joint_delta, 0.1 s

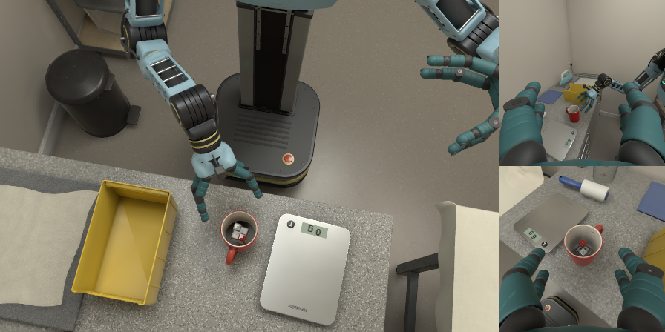R joints 19 11 -34 113 -163 78 -83, 519 -8 128, 57 39 -72, 56 -83 0, 103, tips 19 -60 131, 19 60 131, -19 60 131, -19 -60 131. L joints 5 46 42 113 -50 89 -132, 384 313 432, 36 -93 -7, -93 -35 -5, 112, tips 19 66 131, 19 -66 131, -19 -66 131, -19 66 131. Torso joints 822. Camera 726 76 1057, -30 -6 -95, -18 98 0

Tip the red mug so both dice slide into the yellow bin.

R507500491473500477502492t500504500i500496500m500496500r500505500 L501501499499500499500500
